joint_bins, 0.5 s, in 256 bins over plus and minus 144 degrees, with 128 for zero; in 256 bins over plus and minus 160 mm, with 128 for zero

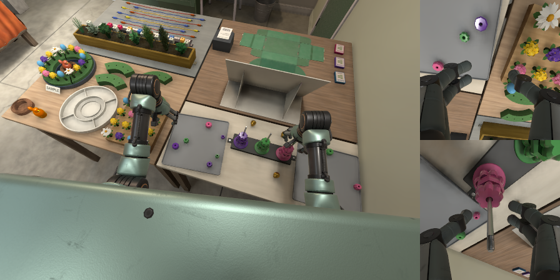R joints 4 9 97 0 -93 -40, 473 -326 113, 14 -16 -98, 77 64 0, 53, tips 0 -36 146, 12 35 147, -12 34 147. L joints 12 1 99 1 -104 -90, 502 240 171, 12 0 -99, 0 100 0, 54, tips 0 36 146, 12 -35 147, -12 -35 147. Torso joints 875. Base. Camera 114 7 815, 43 5 -90, 10 -99 0

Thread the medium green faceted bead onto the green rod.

131 142 119 142 137 116 110 128 128 128 128 128 128 128 128 128 128 128 128 128 128 128 111 128 128 128 128 128 128 128 128 128 128 128 128 128
